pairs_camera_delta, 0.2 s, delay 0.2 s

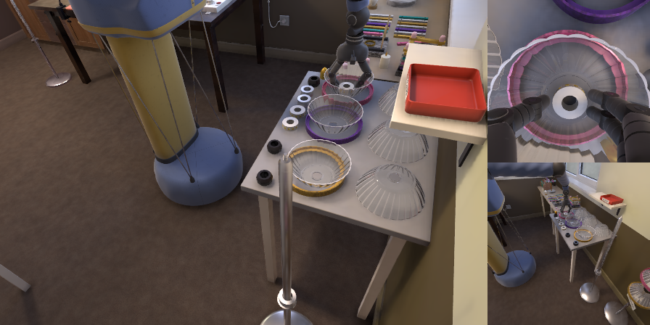R 415 -314 1260, 10 70 71, -96 -12 26, 59, tips 0 -41 176, 15 40 178, -15 41 178. Base. Camera 1500, -10 -69 -71

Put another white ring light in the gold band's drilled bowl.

position x=-8 y=-33 z=-36 rotation rx=-0.2 ry=+0.4 rz=+0.7 grip=+9 thumb thumb_x=+0 thumb_y=-5 thumb_z=+0 index index_x=+0 index_y=+5 index_z=+0 middle middle_x=+0 middle_y=+4 middle_z=+0 | base forward=+0 left=+0 turn_left=+0.0
